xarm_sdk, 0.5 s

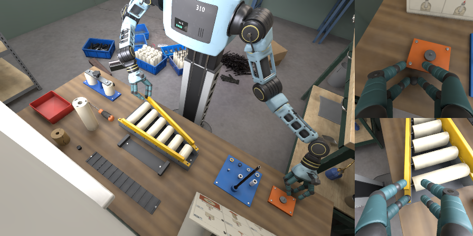R 285 -128 851, 14 56 -82, 96 -27 -2, 26, tips 19 -21 131, 19 21 131, -19 22 131, -19 -19 129. L 290 692 788, 56 14 -82, 26 -97 1, 30, tips 19 23 131, 19 -23 131, -19 -14 130, -19 14 131. Base. Camera 767 350 1555, -53 -29 -80, -56 83 7
right.set_servo_cartesian([285.0, -127.9, 851.2, -178.9, -35.0, 73.5])
right.set_gripper_position(198)
right.move_thumb(18.6, -21.1, 131.1)
right.move_index(18.6, 21.1, 131.3)
right.move_middle(-18.6, 21.9, 130.8)
right.move_ring(-18.6, -19.4, 128.7)
left.set_servo_cartesian([290.4, 691.9, 788.1, 179.6, -35.0, 15.2])
left.set_gripper_position(226)
left.move_thumb(18.6, 23.2, 131.4)
left.move_index(18.6, -22.7, 131.3)
left.move_middle(-18.6, -14.4, 130.1)
left.move_ring(-18.6, 14.2, 130.7)
base.move(0.0, 0.0, 0.0)

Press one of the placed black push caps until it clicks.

right.set_servo_cartesian([284.4, -129.2, 857.7, -179.8, -34.9, 74.1])
right.set_gripper_position(197)
right.move_thumb(18.6, -21.0, 131.1)
right.move_index(18.6, 21.0, 131.4)
right.move_middle(-18.6, 21.7, 131.3)
right.move_ring(-18.6, -12.3, 131.5)
left.set_servo_cartesian([292.5, 690.8, 788.6, 179.8, -34.9, 15.1])
left.set_gripper_position(225)
left.move_index(18.6, -22.8, 131.3)
left.move_middle(-18.6, 0.1, 123.6)
left.move_ring(-18.6, -0.9, 124.8)
base.move(0.0, 0.2, 0.0)
